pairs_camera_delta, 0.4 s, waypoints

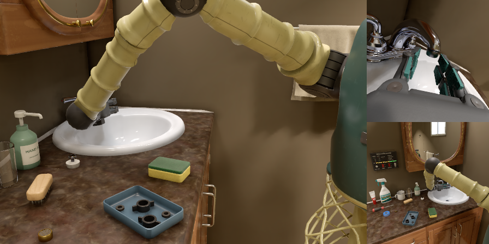R -278 -55 1211, 10 -15 98, 98 -17 -13, 44. Camera 397, 1 -95 -31

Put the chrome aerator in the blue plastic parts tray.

position x=+5 y=-5 z=-1 rotation rx=-5.8 ry=-28.8 rz=-4.6
